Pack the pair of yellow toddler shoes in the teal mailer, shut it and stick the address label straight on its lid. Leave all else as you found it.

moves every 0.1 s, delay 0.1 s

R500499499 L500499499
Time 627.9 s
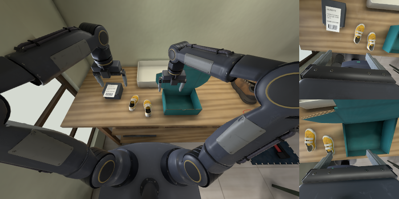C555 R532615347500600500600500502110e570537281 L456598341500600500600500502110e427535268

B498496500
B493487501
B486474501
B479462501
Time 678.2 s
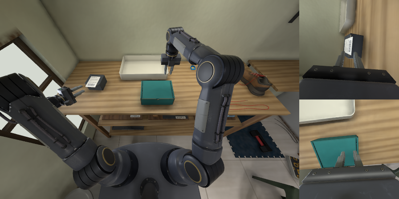C555 R533615385500600500600500500026e552550309 L383635368539529587499595469028e406558295

L504501506
L507504514500501500495
L509506519
L509506519500500500490
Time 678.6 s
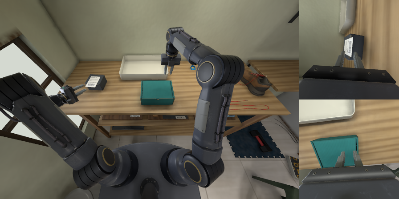C555 R533615385500600500600500500026e552550309 L385636373540529587498595469028e406559297

L509504517
L507503514
L506502510501500501482
hold
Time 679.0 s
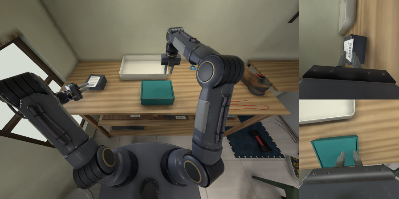C555 R533615385500600500600500500026e552550309 L388639380540529587498595469011e407561300

hold
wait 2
L501500498499500500500
hold
hold
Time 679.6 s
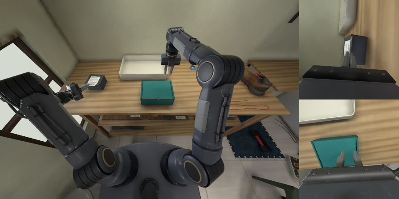C555 R533615385500600500600500500026e552550309 L388638380540528587498595470000e407562301

L500489497
L501476496
L502465495
L505461495e514478484
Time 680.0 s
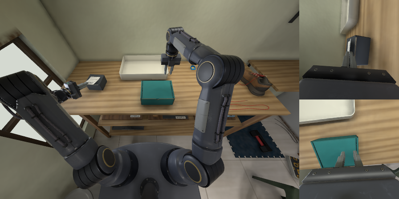C555 R533615385500600500600500500026e552550309 L388632380540529587498595469000e408559298

L516466494
L528471493
L540482492499499500500
L549492492
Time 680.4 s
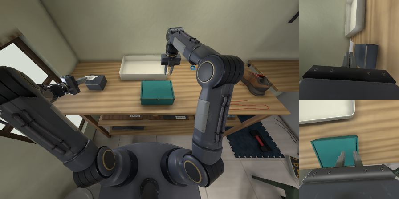C555 R533615385500600500600500500026e552550309 L397619377539529587498595469000e415548290

L553497492
L552499492499499500500
L553499491
L551499491
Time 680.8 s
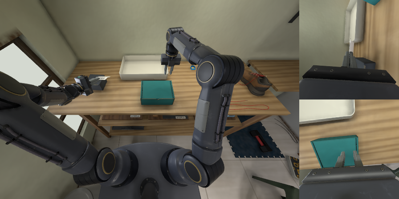C555 R533615385500600500600500500026e552550309 L419618374538531587499595467000e421541279

L552500492499500500500
L551500492499499500500
L553499492
L552499491499499500500
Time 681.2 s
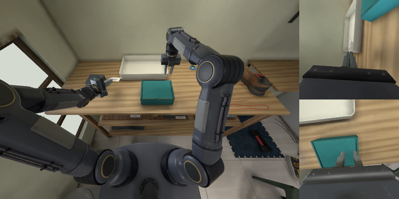C555 R533615385500600500600500500026e552550309 L442618371537531588499594467000e424537273

L553499491
L552499491499499500500
L551499492
L552499492499499500500
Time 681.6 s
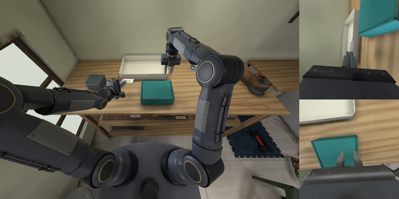C555 R533615385500600500600500500026e552550309 L465618368536533587499594465000e428536272

L552500492
L550500491e533497508
L550499492500499500500e537497506
L551498492499499500500e538498505
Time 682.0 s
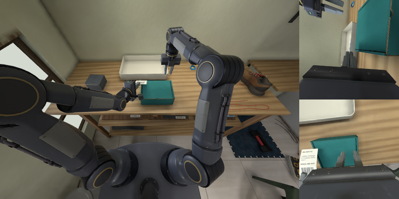C555 R533615385500600500600500500026e552550309 L487618365535534587499593464000e440534275

L549499492e538499503
L547499492499499499500e537500501
L536499494e529501499
L525499495e520502498
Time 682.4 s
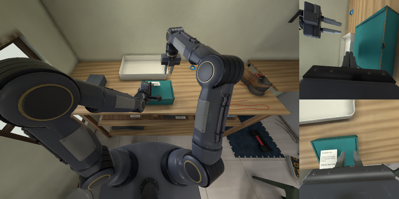C555 R533615385500600500600500500026e552550309 L508618362534535587500593463000e456534276

L512499497e510501499
L503499498500500500500e503500501
Le500500501
hold
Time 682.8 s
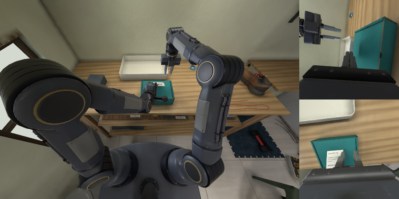C555 R533615385500600500600500500026e552550309 L513618361534535587500593463000e462534276

hold
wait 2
L498500499
hold
hold
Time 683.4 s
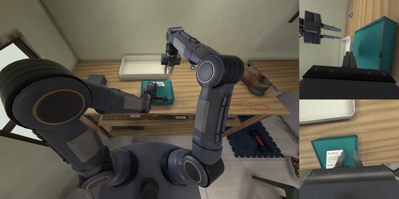C555 R533615385500600500600500500026e552550309 L513618361534535587500593463000e461534276

L500499499
hold
L500504500
L500513500500499500500
L500519499
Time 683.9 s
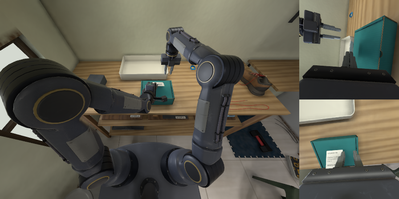C555 R533615385500600500600500500026e552550309 L513619361534535587501593463000e462534276

L500519499
L499519499
L500519499
L500519499
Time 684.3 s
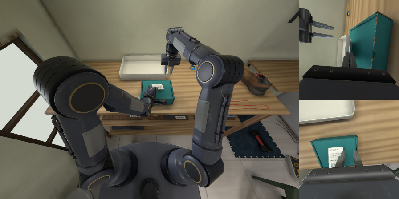C555 R533615385500600500600500500026e552550309 L512627361533535588501593462000e468537283

L500518499
L499512499500500500513
L499502499
L500497499
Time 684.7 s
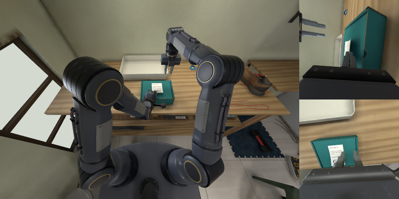C555 R532615385500600500600500500026e552550309 L512635361533535588501593462000e473541288

L500497499
hold
hold
hold
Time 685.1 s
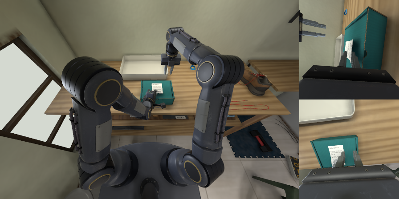C555 R533615385500600500600500500026e552550309 L512634361533535588501593462013e473541288

hold
L496496490
L493493481
L493492476500502501500
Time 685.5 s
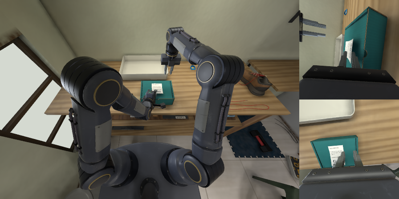C555 R532615385500600500600500500026e552550309 L512634360533535588501593462013e472540287

L495495476499505502500
L499501480499509504500
R498500499 L504508486498513506500
R492507499 L507511488497515507500
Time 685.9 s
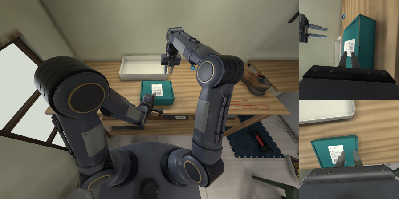C555 R533615385500600500600500500026e552550309 L510632350538537585495592462013e467537282

R483514499 L507511487497515507500
R474522498 L507512486497516507500
R469528498501499500500 L507514488497515507500
R471528498 L504520494498510505500
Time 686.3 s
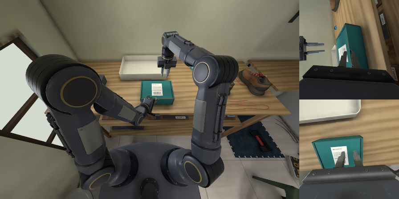C555 R526621385500600500600500500026e549551311 L513637345552546572476589461013e462537285

R478525498 L502524500499506503500
R486522498 L501519505
R492518499 L501510506500501500500
R496516499 L500503504
